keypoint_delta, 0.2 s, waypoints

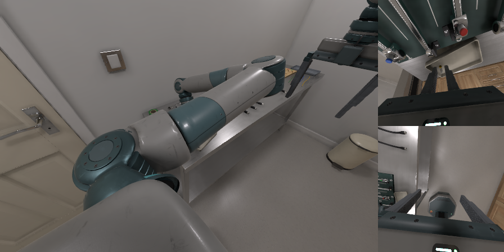R 395 223 345, 0 100 0, 59 0 -81, 128. L 29 484 430, 22 82 -53, 92 0 39, 24. Camera 517, 0 69 73, 100 0 0

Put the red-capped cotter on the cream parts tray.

R500500500500500500500500500 L501495500499501500499501501
